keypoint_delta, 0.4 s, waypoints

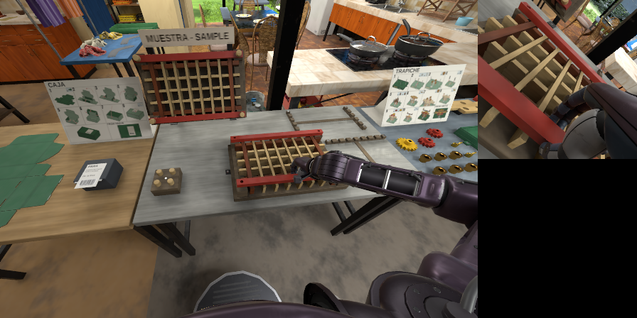R 205 502 341, 0 100 0, -13 0 99, 20, tips 13 23 104, 20 56 105, 6 55 106, -9 35 48, -18 35 43. Base. Camera 601, 0 76 65, 100 0 0

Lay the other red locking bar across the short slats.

R501502501498500514501500485t501508498i500497499m500496499r500500500l500500500 B500500500
